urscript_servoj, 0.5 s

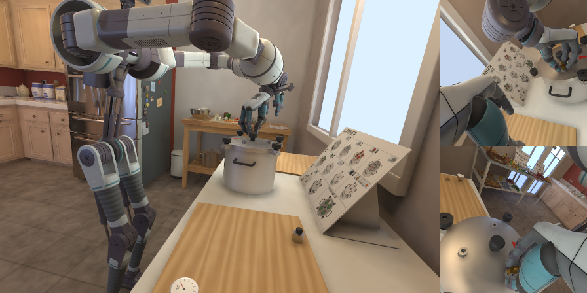R joints 103 13 -105 82 113 -107 -150, 612 15 1076, 4 2 -100, -78 -62 -4, 11, tips 21 43 153, 34 75 155, 9 74 155. L joints 116 59 -113 101 108 -45 -18, 691 253 1150, -1 0 -100, -62 78 0, 37, tips 21 -19 154, 21 -97 155, 9 -55 93. Torso joints 561. Base. Camera 646 -895 1213, -18 96 -24, 98 20 8
servoj([1.7914, 0.2271, -1.8276, 1.4255, 1.9646, -1.8751, -2.6220]) # right
rq_move(232) # right
set_thumb([0.021, 0.043, 0.153]) # right
set_index([0.034, 0.075, 0.155]) # right
set_middle([0.009, 0.074, 0.155]) # right
servoj([2.0243, 1.0311, -1.9788, 1.7557, 1.8912, -0.7785, -0.3084]) # left
rq_move(177) # left
set_thumb([0.021, -0.019, 0.154]) # left
set_index([0.021, -0.097, 0.155]) # left
set_middle([0.009, -0.055, 0.093]) # left
set_torso([0.561])
set_base([0.000, 0.000, 0.0000])

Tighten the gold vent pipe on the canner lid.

servoj([1.7674, 0.2689, -1.7962, 1.3846, 2.0902, -1.7905, -2.3090]) # right
rq_move(255) # right
set_thumb([0.022, 0.057, 0.150]) # right
set_index([0.033, 0.065, 0.153]) # right
set_middle([0.009, 0.068, 0.153]) # right
servoj([2.0265, 1.0311, -1.9785, 1.7573, 1.8896, -0.7791, -0.3060]) # left
set_index([0.021, -0.096, 0.155]) # left
set_middle([0.009, -0.054, 0.093]) # left
set_base([0.000, 0.000, -0.0001])
